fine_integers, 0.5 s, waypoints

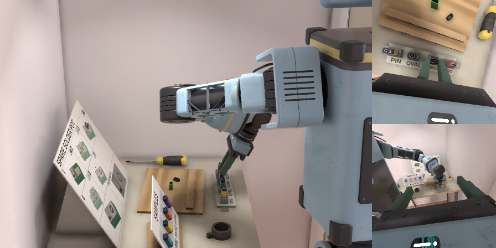R 276 -126 351, 20 97 -10, 98 -19 7, 110. L 386 291 62, 7 44 -89, 99 -14 1, 19. Base. Camera -1276 701 955, 90 -16 -40, -17 -99 1
27647,-12638,35085,-14107,-12325,-13422,11000,38636,29096,6155,-21067,-18412,-5123,1913,0,0,0

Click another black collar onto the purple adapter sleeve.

27782,-12577,35107,-14110,-12326,-13419,11000,38593,29110,5003,-21189,-18456,-4965,999,4,-12,0
